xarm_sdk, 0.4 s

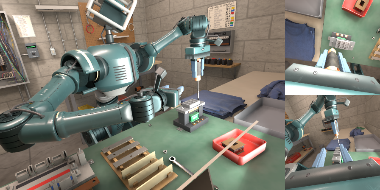R 397 -74 221, -4 100 -5, 100 4 0, 44. L 419 132 230, 0 1 -100, -33 -94 -1, 33. Base. Camera 643 -582 401, -58 75 -33, 81 58 -10
right.set_servo_cartesian([397.4, -73.8, 220.5, -178.8, -86.9, 91.0])
right.set_gripper_position(342)
left.set_servo_cartesian([419.3, 132.0, 230.4, -179.7, -0.1, -19.6])
left.set_gripper_position(253)
base.move(0.0, 0.0, 0.0)

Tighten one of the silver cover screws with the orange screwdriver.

right.set_servo_cartesian([398.0, -73.8, 220.2, -177.4, -86.9, 89.5])
left.set_servo_cartesian([419.7, 134.8, 225.3, -180.4, 0.1, -73.7])
left.set_gripper_position(0)
base.move(-0.1, -0.1, 0.0)
